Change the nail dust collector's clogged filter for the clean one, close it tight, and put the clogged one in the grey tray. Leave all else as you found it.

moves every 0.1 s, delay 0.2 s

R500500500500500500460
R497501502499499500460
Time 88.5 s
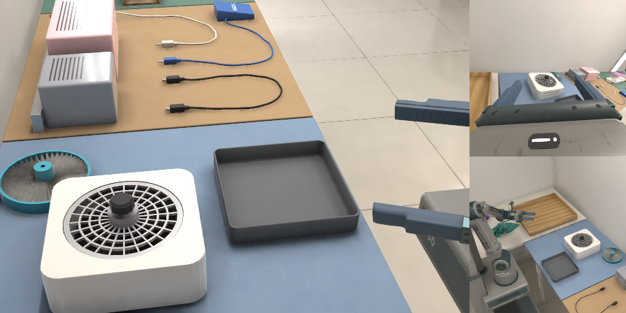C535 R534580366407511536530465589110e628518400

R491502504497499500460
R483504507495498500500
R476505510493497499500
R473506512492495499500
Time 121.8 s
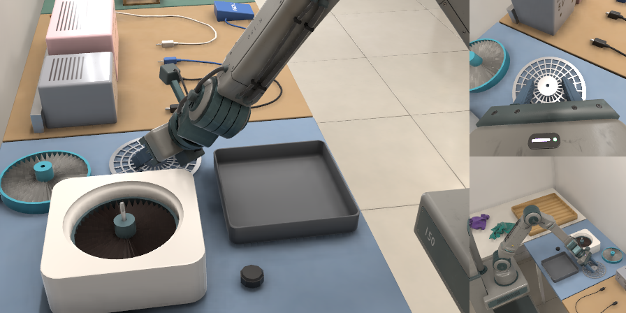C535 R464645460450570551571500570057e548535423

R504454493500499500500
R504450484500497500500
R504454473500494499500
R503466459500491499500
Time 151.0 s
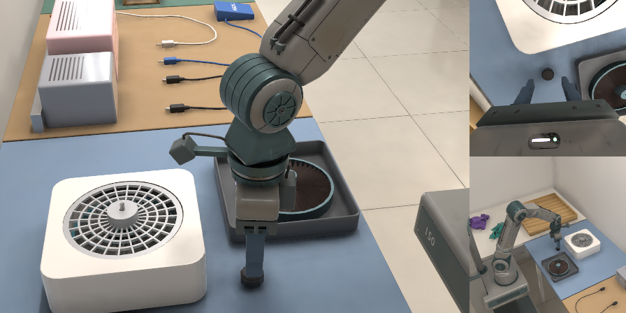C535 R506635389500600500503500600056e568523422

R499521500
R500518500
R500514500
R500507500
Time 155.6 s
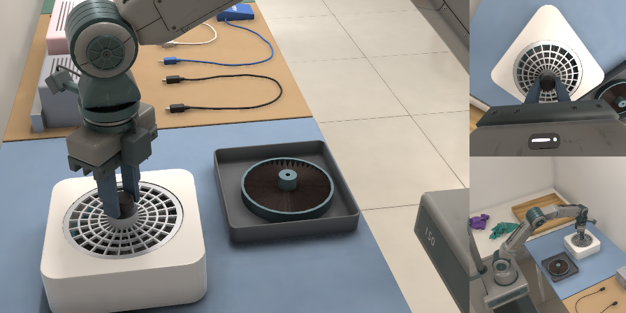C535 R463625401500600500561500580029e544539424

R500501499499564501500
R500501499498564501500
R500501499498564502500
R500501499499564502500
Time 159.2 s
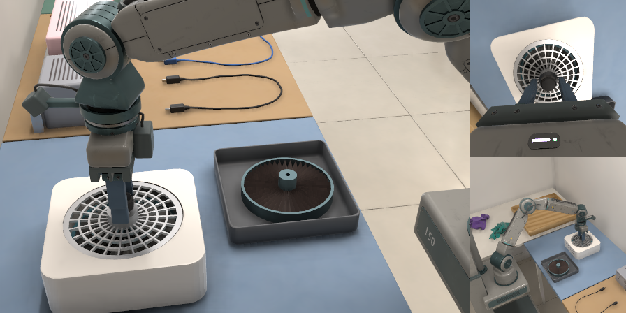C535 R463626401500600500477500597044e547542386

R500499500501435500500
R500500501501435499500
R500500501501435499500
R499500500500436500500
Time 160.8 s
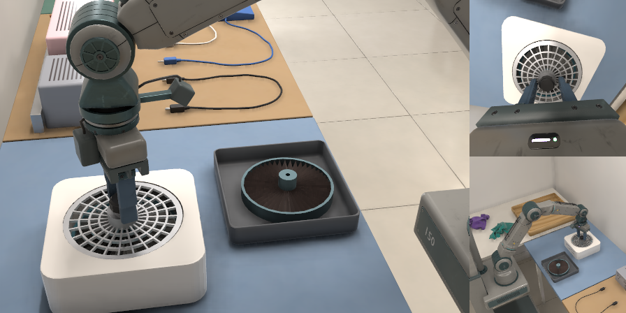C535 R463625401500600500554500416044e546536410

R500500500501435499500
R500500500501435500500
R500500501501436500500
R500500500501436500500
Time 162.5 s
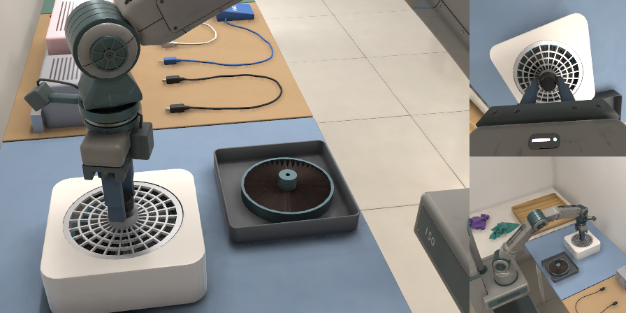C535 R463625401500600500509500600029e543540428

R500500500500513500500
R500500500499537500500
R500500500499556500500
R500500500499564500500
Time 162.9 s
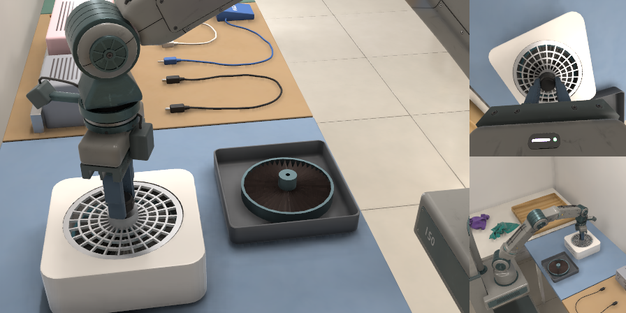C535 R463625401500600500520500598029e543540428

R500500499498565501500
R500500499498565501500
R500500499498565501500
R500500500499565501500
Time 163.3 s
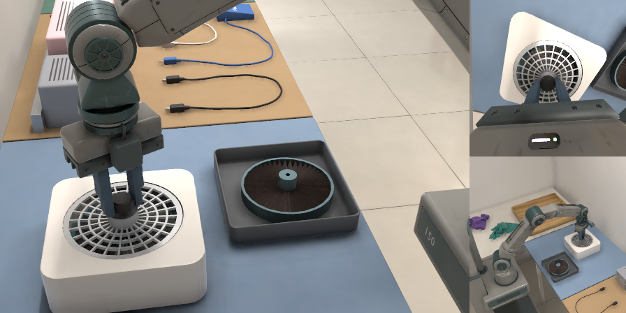C535 R463625401501600501588499547029e544538421

R500500500499564501500
R500500500499564501500
R500500500499565502500
R500500500499565502500
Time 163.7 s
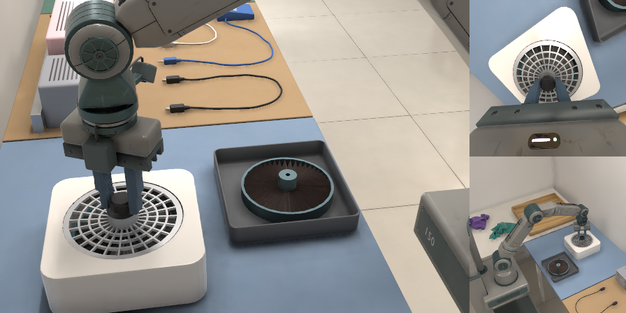C535 R463625401501600500587499451029e545537414

R500500500499565501500
R500500500499565501500
R500500500499565501500
R500500499499564501500
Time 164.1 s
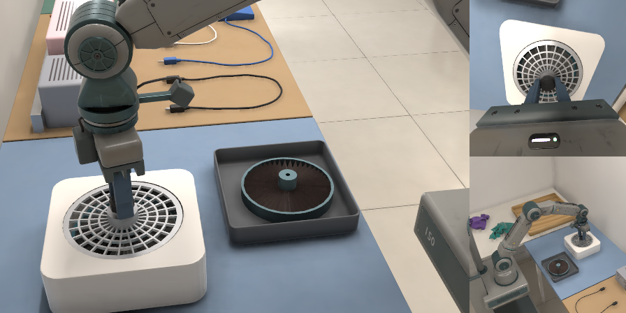C535 R463625401500600500527500404029e545537410

R500500499499564501500
R500500499499565501500
R500500499498565501500
R500500499498565501500
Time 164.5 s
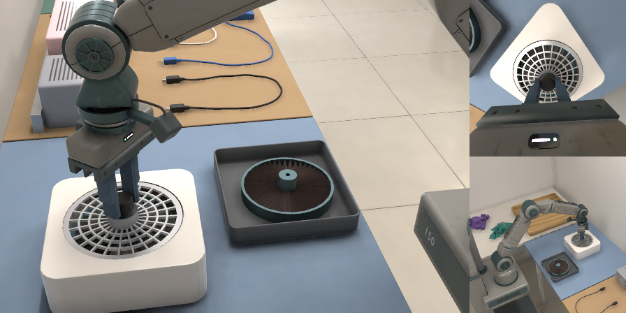C535 R463626401501600501441501419029e546537404

R500500499498565501500
R500500499499565502500
R500500499499564502500
R500500499499564502500
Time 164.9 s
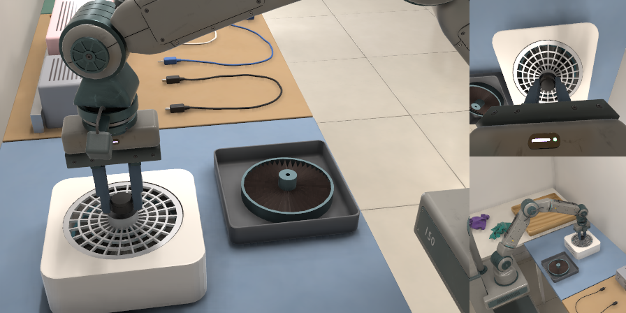C535 R463626401501600500400501496029e546538398

R500500499499565501500
R500500500499565501500
R500500500500565501500e501507480
R500500500500564501500
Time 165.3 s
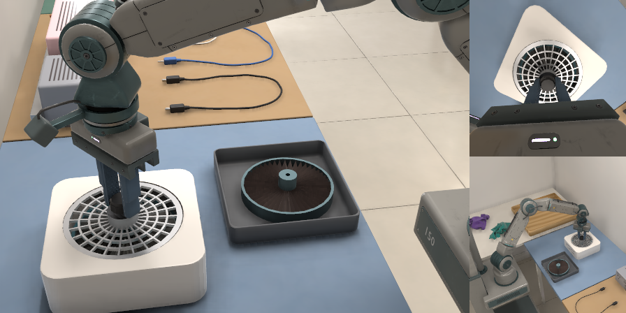C535 R463626401501600500434501575029e546540391

R500500499500551501500
R500500499500528501500
hold
hold
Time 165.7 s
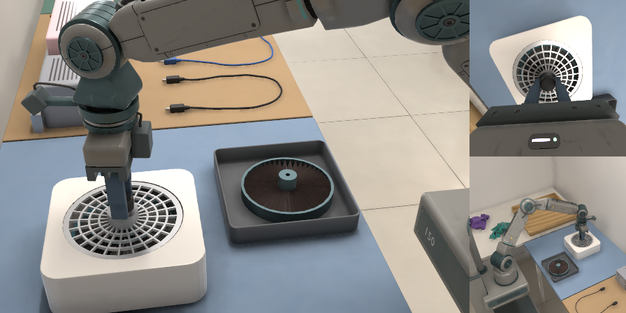C535 R463626401501600500506500600029e546543384

hold
R500500499500499501515
hold
hold
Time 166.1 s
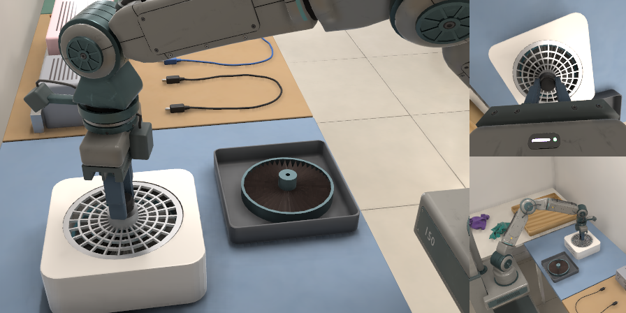C535 R463626401501600500509500600030e546543384

hold
R500500501500486500500
R500500501500463500500
R500500501501444500500
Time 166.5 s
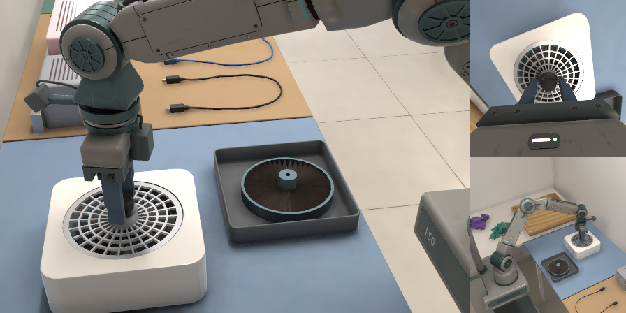C535 R463626401500600500508500600044e546543384

R500500501501436500500
R500500500501435500500
R500499501501435500500
R500499500501436499500
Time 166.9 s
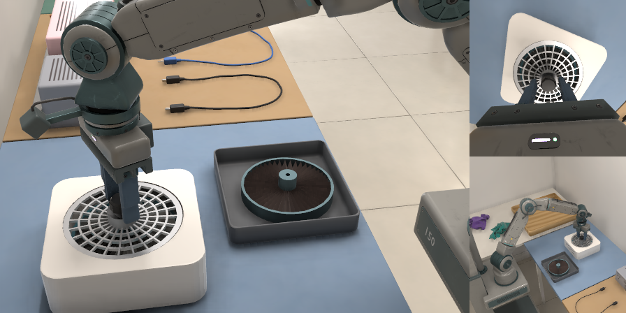C535 R463626401500600500437500578044e546541389

R500500500501436499500
R500501500501435500500
R500500500500435500500
R500499500500435500500
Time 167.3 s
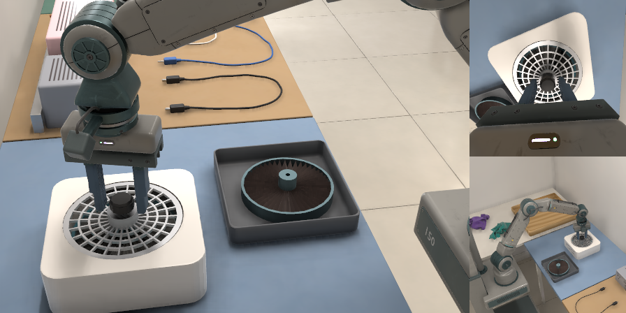C535 R463626401500600500400500500044e546539395

R500500500501436499500
R500500500501436500500
R500500500501435500500
R500500500501435500500
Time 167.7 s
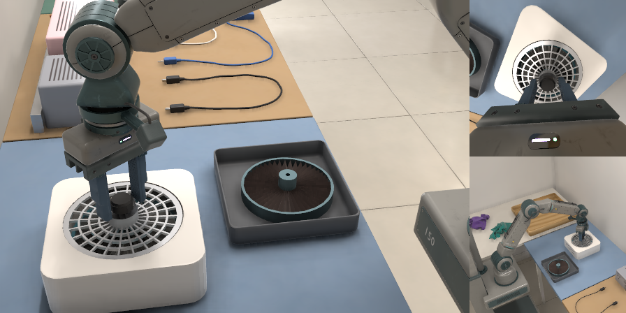C535 R463626401500600500438500421044e546537402

R500500500501435499500
R500500500501436499500
R500500500501436500500
R501500500501435500500
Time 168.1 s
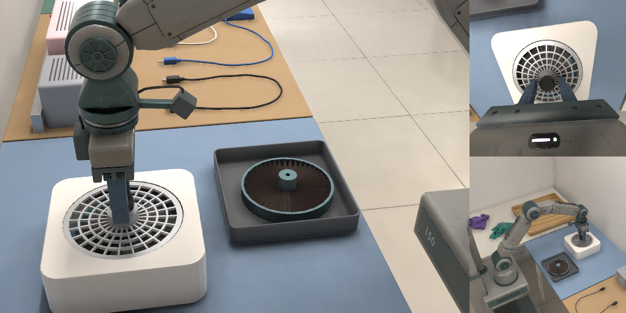C535 R463626401500600500523500403044e546537408

R501500500501435500500
R500500500501435499500
R500500500501436499500
R500500500501436500500
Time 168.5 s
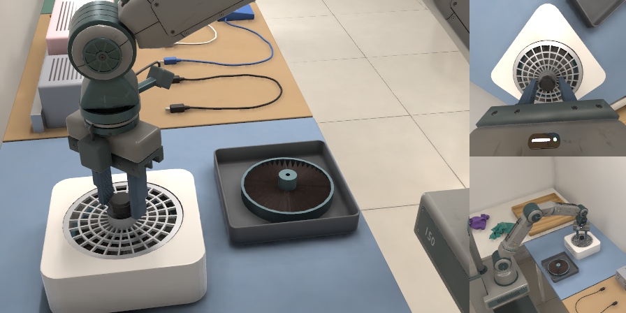C535 R463626401500600500590500457044e545537414

R500501500500436500500
R500500500500435499500
R500500500501435499500
R500500500501435500500
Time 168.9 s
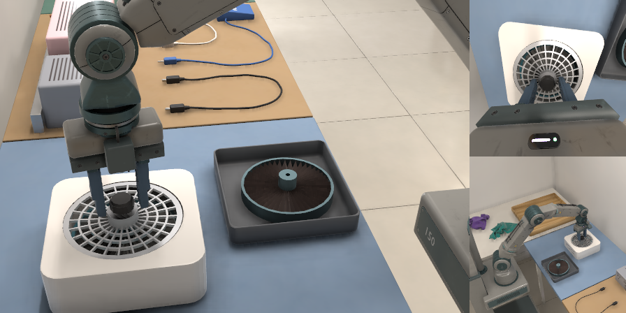C535 R463626401500600500590500544044e544538420

R500500499501435500500
R500501500500449500500
R500500500500473500500
R500500500500492500500
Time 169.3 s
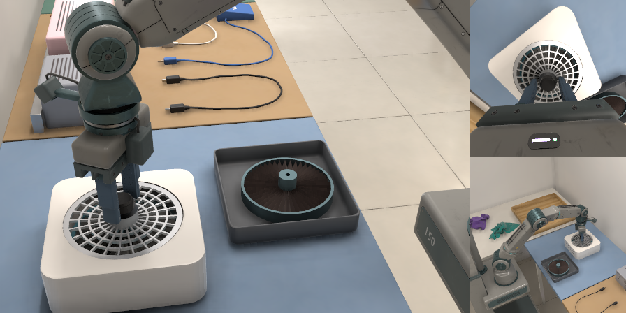C535 R463626400500600500522500598044e543540426

hold
R500500500
R500500500500500500460
R500500500500500500460
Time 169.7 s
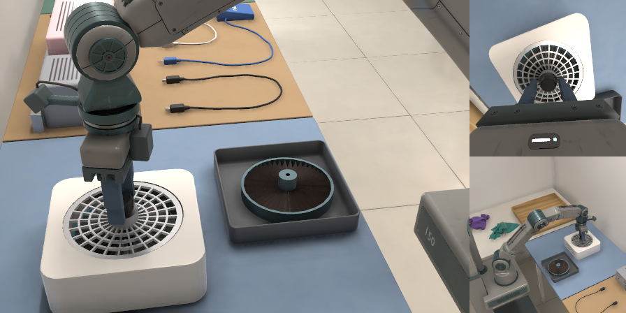C535 R463626400500600500508500600044e542540428

R500500500500500500460
R500500499500501500490
R500500499500505500490
R500500499499525500490
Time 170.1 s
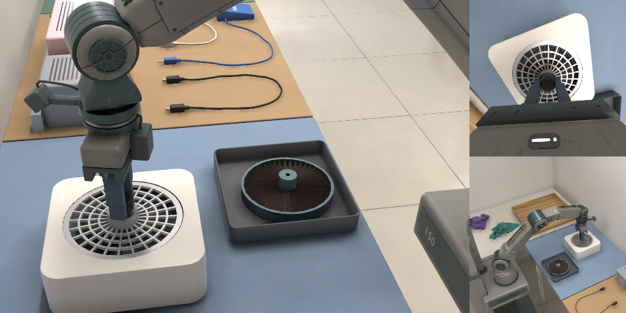C535 R463626401500600500508500600029e542540428

R500500500499547500500
R500500500499561501500
R500500500499564501500
R500500499498565501500
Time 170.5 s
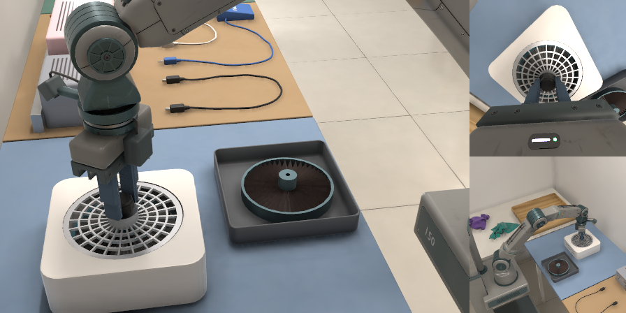C535 R463626401500600501549499587029e543540426

R500500499498565501500
R500499499499565501500
R500499499499565502500
R500499499499565502500
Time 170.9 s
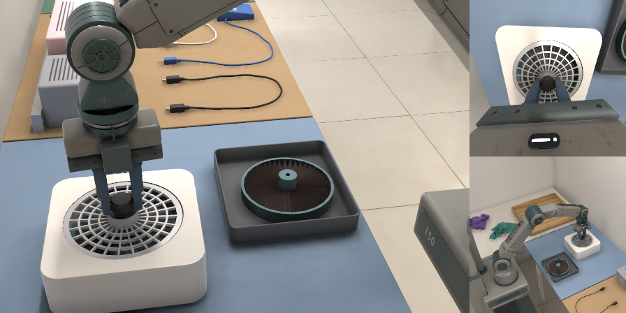C535 R463626401501600500599499516029e544538419

R500499500499565502500
R500499500499564501500
R500499500499564501500
R500499500499565501500
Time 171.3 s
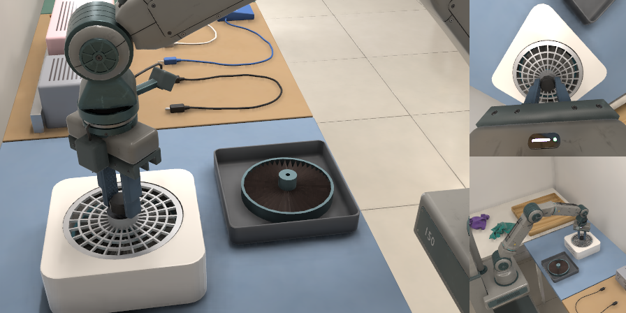C535 R463626401501600500566499425029e545537412

R500499499499565501500
R500499499499565501500
R500499499499565501500
R500499499499565501500
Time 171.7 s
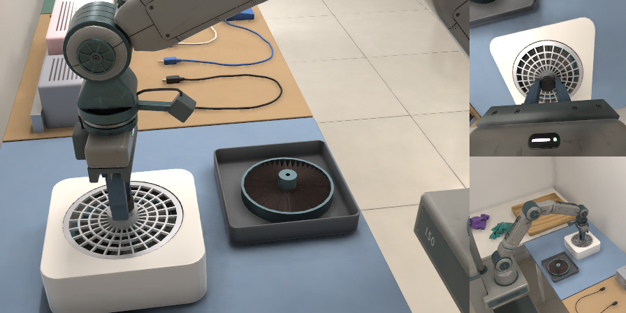C535 R463626401501600500493500400029e545537407

R500499500499565501500
R500499500499565501500
R500499500499564502500
R500499499499564502500
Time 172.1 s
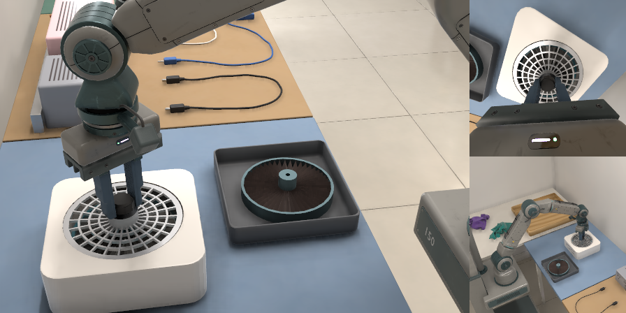C535 R463626401501600500418501443029e546538401

R500499499499565502500
R500499499499565501500
R500499500499565501500
R500499500499565501500
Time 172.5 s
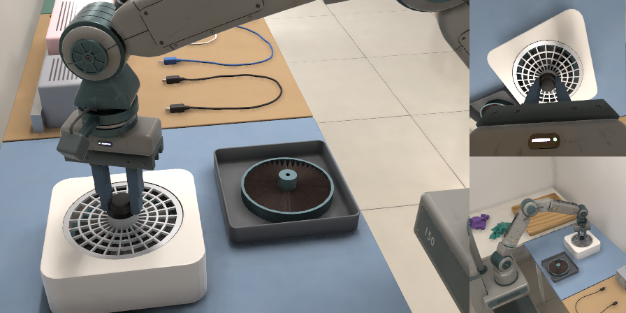C535 R463626401501600500404501529029e546539395

R500499500499565501500e502506480
R500499500500564501500
R500499499500560501500
R500499499500540501500
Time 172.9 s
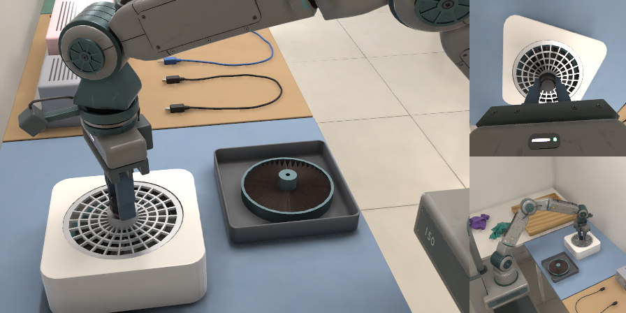C535 R463626401501600500473501596029e546542386

hold
R500499499500504501500
hold
hold
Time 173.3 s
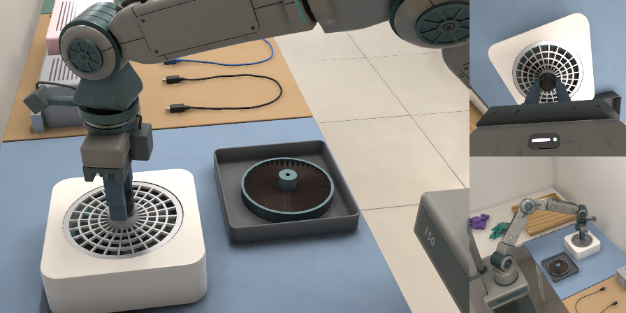C535 R463626401500600500508500600029e546543383

R500499500500500500515
hold
hold
hold
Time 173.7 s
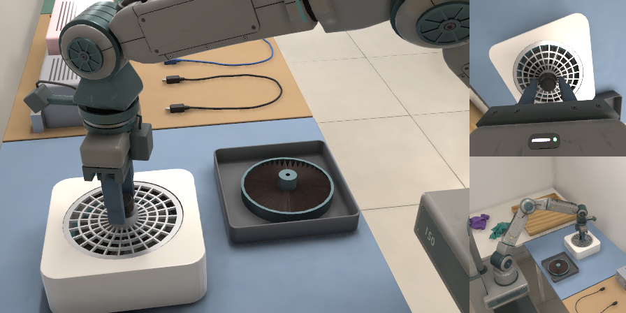C535 R463626401500600500509500600044e546543383

R501501500500488500500
R500501500500467500500
R500500500501451500500
R500499501501445500500
R501500500500455500500
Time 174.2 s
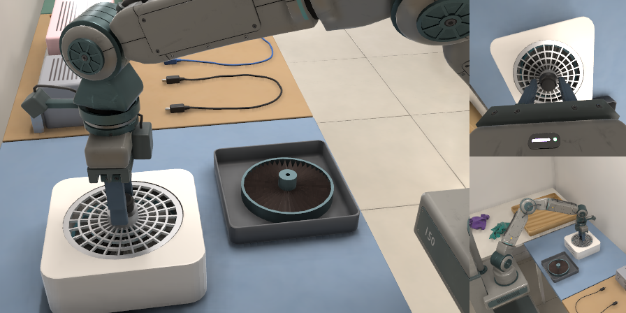C535 R463626401500600500489500599044e546543385

R500500501500476500500
R500500500500493500500
hold
hold
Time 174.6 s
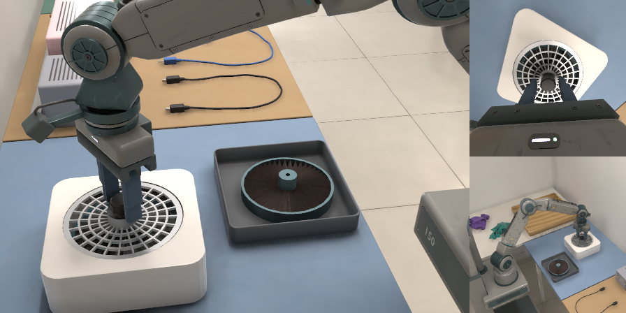C535 R463626401500600500436500577044e546540390

R500500500500500500460
R500500500500500500460
R500500500500500500467
hold
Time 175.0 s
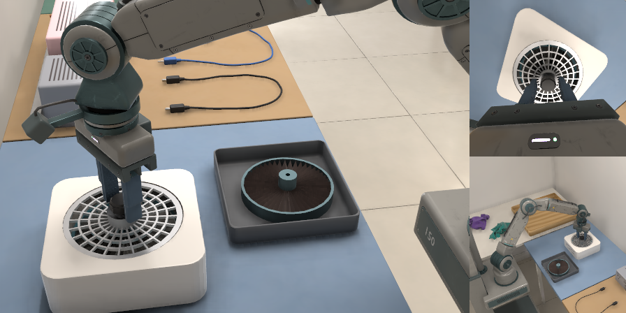C535 R463626401500600500435500576033e546540389

R500500500500502500500
R500500500500512500500
R500500500499524500500
R500500500499532500500
R500500500499533500500
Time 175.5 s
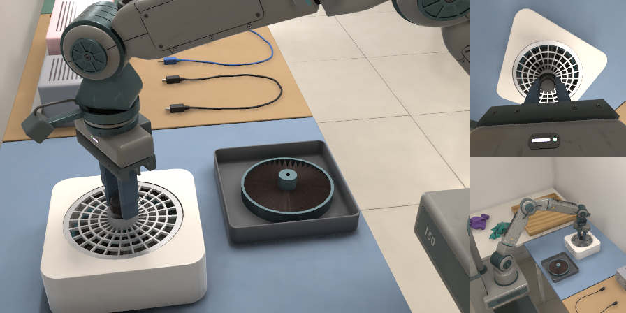C535 R463626401500600500439500579029e546541389

R500500500499533500500
R500500500500531500500
R500500500500522500500
R501500500
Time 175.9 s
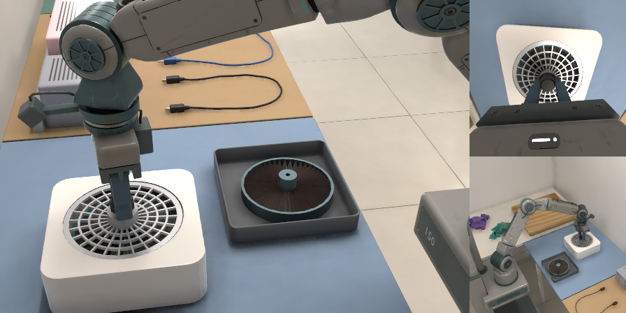C535 R463626401500600500477500597029e546542386

hold
hold
R501500500500502500530
hold
hold
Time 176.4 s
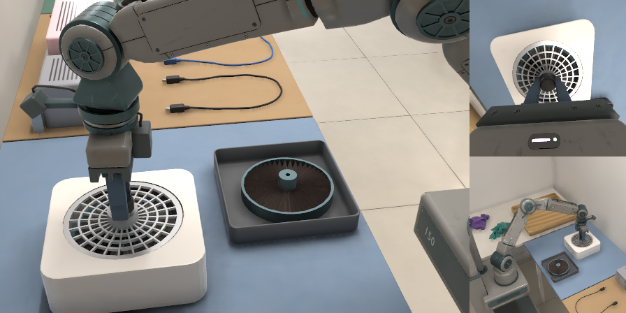C535 R463626401500600500495500600030e546543385

hold
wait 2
R500500500
hold
R500496500
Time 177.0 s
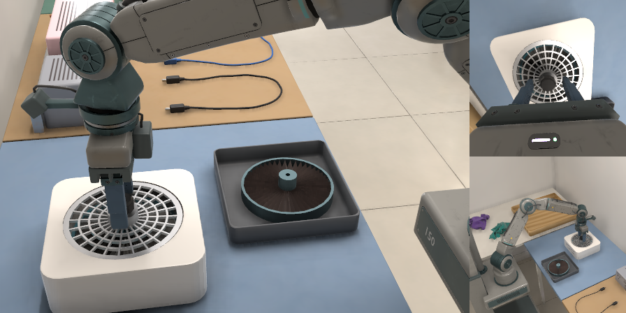C535 R463626401500600500496500600060e546543384

R500488500
R501477501
R503466501
R508461501
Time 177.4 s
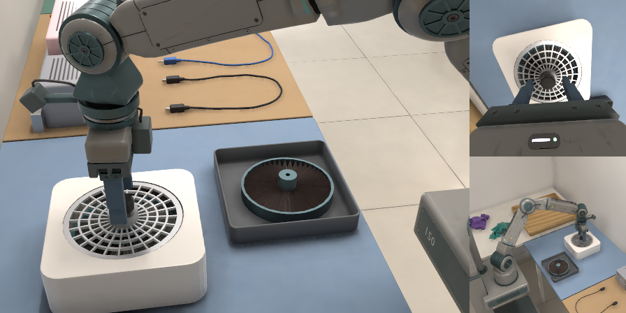C535 R463623401500600500496500600060e547542385

R516461501
R518468502
R516477502
R509488501
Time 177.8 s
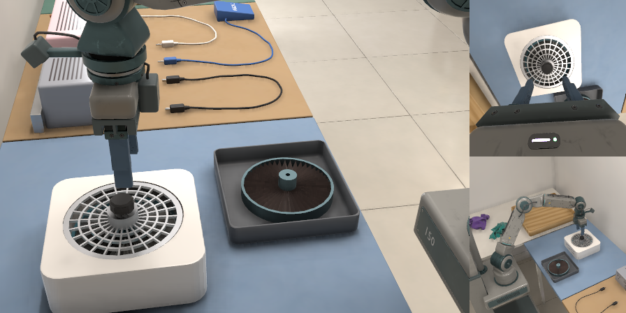C535 R467608401500600500496500600060e552537387

R504495500
hold
R500500501
hold
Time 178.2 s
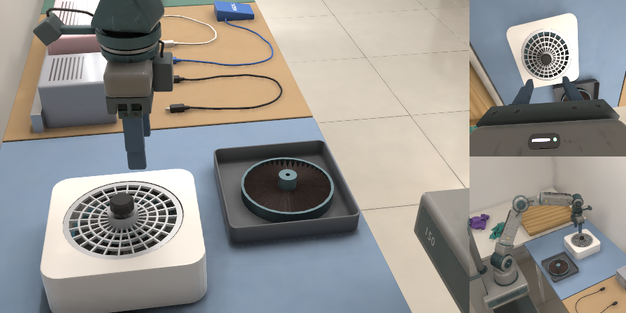C535 R470603402500600500496500600060e557533388

hold
hold
hold
hold
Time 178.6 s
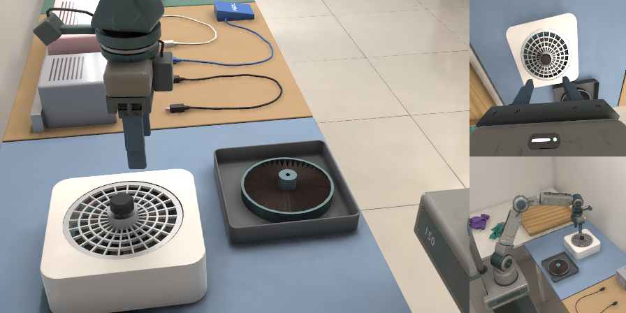C535 R470603402500600500496500600060e557533388

hold
hold
hold
hold
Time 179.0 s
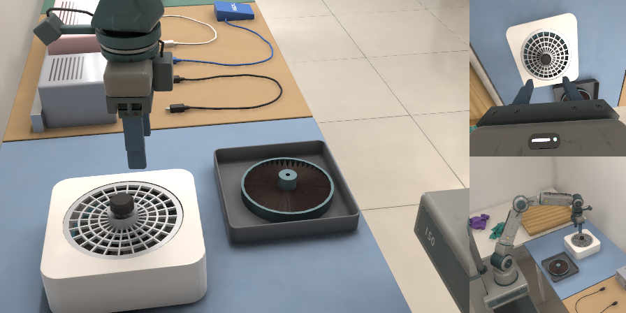C535 R470603402500600500496500600060e557533388

done
